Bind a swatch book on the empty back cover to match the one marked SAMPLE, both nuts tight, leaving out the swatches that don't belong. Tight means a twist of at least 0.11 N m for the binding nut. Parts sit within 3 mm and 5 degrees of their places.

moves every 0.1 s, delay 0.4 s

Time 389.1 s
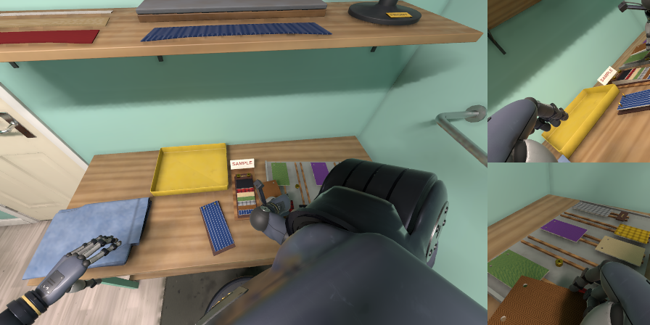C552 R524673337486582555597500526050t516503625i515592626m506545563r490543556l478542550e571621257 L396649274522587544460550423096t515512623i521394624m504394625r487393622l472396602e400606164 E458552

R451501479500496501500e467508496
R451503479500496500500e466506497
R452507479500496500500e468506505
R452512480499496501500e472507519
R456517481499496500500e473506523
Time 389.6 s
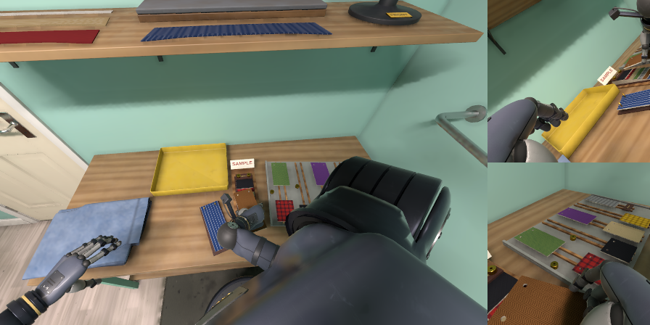C552 R498672326481582554595500533050t516503625i515592626m506545563r490543556l478542550e554627254 L396649274522587544460550423096t515512623i521394624m504394625r487393622l472396602e400606164 E458552

R461520483500497500500e472504523
R471518487500498500500e478502520
R482513492499498501500e486501516
R492507497e494501509
Re499501504
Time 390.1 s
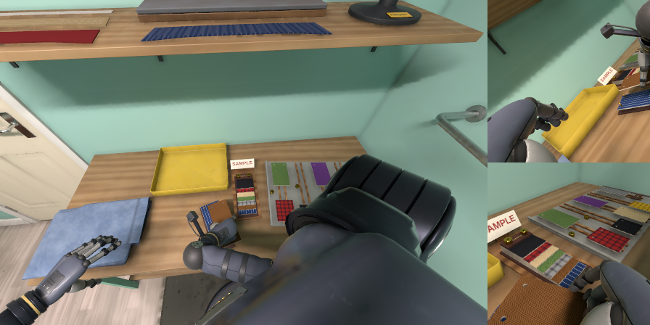C552 R473679315478582552592499539050t516503625i515592626m506545563r490543556l478542550e538631260 L396649274522587544460550423096t515512623i521394624m504394625r487393622l472396602e400606164 E458552

hold
hold
hold
hold
hold
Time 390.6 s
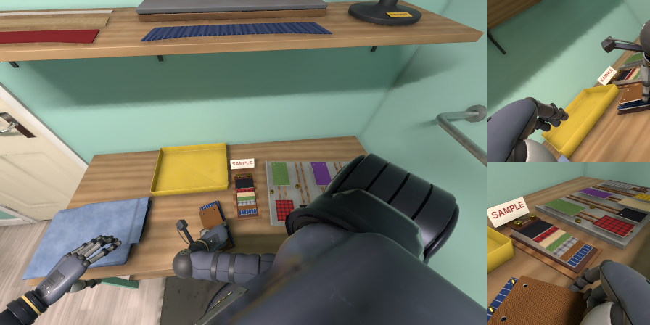C552 R466683312477582552591500541050t516503625i515592626m506545563r490543556l478542550e531631266 L396649274522587544460550423096t515512623i521394624m504394625r487393622l472396602e400606164 E458552

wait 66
R499500503500500499500
R499501508500501499500
R498502515499502499500
R497502520
R497502518499501499500
R498502512
